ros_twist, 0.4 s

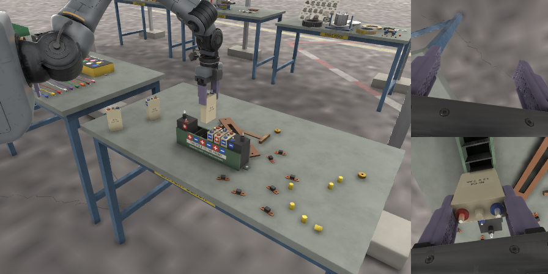R 82 -688 227, 0 0 -100, 46 -89 0, 58. L 578 -52 147, 0 0 -100, 0 100 0, 94. Base. Camera -808 -280 660, 78 -35 -52, -40 -91 1

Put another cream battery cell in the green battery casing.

right_twist: {linear: {x: -0.001, y: 0.000, z: -0.033}, angular: {x: 0.00, y: 0.00, z: 0.00}}
right_gripper: {position: 0.048}
left_twist: {linear: {x: 0.000, y: 0.000, z: 0.000}, angular: {x: 0.00, y: 0.00, z: 0.00}}
left_gripper: {position: 0.094}
cmd_vel: {linear: {x: 0.000, y: 0.000}, angular: {z: 0.000}}
